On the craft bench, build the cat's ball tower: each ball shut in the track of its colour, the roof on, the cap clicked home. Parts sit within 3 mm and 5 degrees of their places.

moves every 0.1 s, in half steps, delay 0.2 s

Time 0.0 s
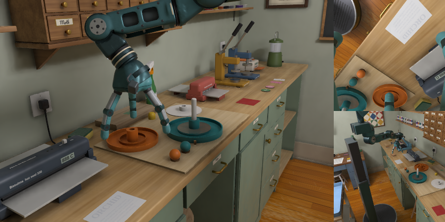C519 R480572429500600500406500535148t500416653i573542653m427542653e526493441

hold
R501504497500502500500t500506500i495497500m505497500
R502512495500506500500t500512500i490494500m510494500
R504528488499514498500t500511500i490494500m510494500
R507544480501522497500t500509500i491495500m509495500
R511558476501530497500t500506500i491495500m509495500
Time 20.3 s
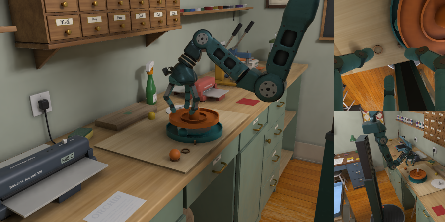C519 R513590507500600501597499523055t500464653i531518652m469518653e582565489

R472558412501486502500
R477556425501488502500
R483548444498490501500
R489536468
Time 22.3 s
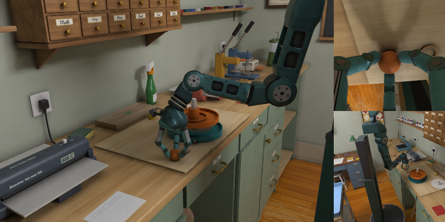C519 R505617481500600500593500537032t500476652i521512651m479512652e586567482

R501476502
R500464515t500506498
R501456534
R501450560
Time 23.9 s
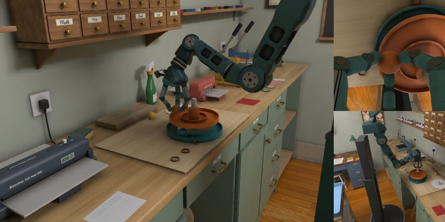C519 R507595533500600500594500535032t500476652i521512651m479512652e573561501

hold
hold
R500500500
hold
R500506500
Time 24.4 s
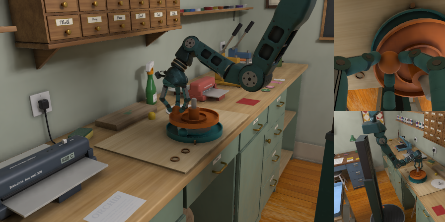C519 R507597535500600500594500534032t500476652i521512651m479512652e573560502

R500512500
R499520498
R500524500
R500522500
R500514500t500505498i495496498m506496498
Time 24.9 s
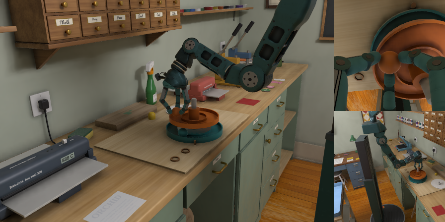C519 R507599534500600500594500534032t500476652i521512651m479512652e574561502

R498508501t500502499i498499499m502499499
R500506500t500499500i501500500m499500500
Rt500499500i501501500
Rt500498500i502501500m499501500
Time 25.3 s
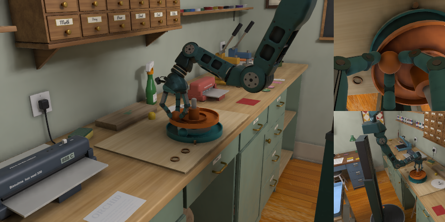C519 R507603535500600500594500534034t500476652i522513652m478513652e574561501

Rt500498500
hold
Rt500498500m499501500
R500494500t500495500i504502500m495503500
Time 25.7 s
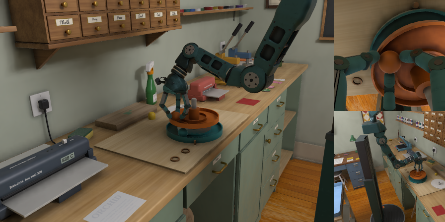C519 R507603534500600500594500534038t500473652i524514652m477513652e574561501

R500484500t500490500i509505500m491505500
R499474503500504500500t500490500i509505500m491505500
R499466509500514500500
R502464521499524498500
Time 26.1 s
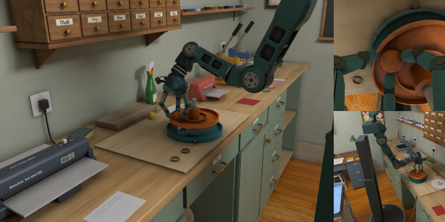C519 R507602534500600500594500534047t500468652i527516652m472516652e574561501

R506472534499532498500
R506482545500536500500
R506490552501536502500
R508494555500536500500
